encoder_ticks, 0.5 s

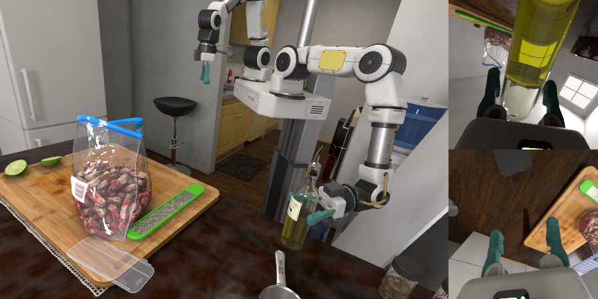R joints -27 11 13 116 -3 53 41, 337 47 327, 0 0 -100, 0 100 0, 72. L joints 109 78 5 89 -111 -80 14, 161 546 113, 99 0 -17, 0 100 0, 72. Torso joints 881. Camera 483 935 432, -26 -88 -39, -97 23 12
1740,2171,2192,3370,2014,2655,2519,72,3284,2936,2109,3060,788,1143,2211,72,881

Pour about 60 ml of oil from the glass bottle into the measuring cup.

1740,2172,2192,3370,2014,2654,2519,72,3275,2939,2111,3059,796,1149,2210,32,881
